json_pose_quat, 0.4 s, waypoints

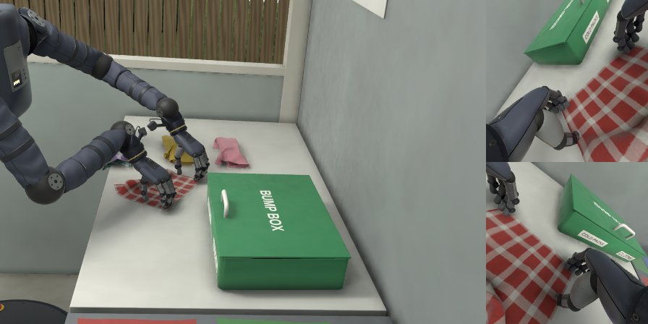R 493 37 18, -1 0 -100, 97 -25 -1, 52, tips 15 13 124, 21 80 125, 4 80 125, -13 81 122, -27 83 109. L 570 230 19, -1 1 -100, -87 50 1, 53, tips 15 -13 124, 21 -80 125, 4 -81 126, -12 -81 122, -27 -83 109. Base. Camera 684 -1540 832, 3 92 -39, 100 0 8
{"right": {"position": [0.493, 0.037, 0.018], "rotation": [0.004, -0.789, -0.614, 0.002], "gripper": 0.052, "thumb": [0.015, 0.013, 0.124], "index": [0.021, 0.080, 0.125], "middle": [0.004, 0.080, 0.125], "ring": [-0.013, 0.081, 0.122], "little": [-0.027, 0.083, 0.109]}, "left": {"position": [0.570, 0.230, 0.019], "rotation": [0.002, 0.500, -0.866, -0.004], "gripper": 0.053, "thumb": [0.015, -0.013, 0.124], "index": [0.021, -0.080, 0.125], "middle": [0.004, -0.081, 0.126], "ring": [-0.012, -0.081, 0.122], "little": [-0.027, -0.083, 0.109]}, "base": [0.000, 0.000, 0.000]}

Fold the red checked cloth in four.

{"right": {"position": [0.493, 0.038, 0.013], "rotation": [0.004, -0.790, -0.613, 0.002]}, "left": {"position": [0.570, 0.230, 0.014], "gripper": 0.052, "index": [0.021, -0.081, 0.125], "middle": [0.004, -0.081, 0.125], "ring": [-0.012, -0.081, 0.121], "little": [-0.028, -0.082, 0.109]}}
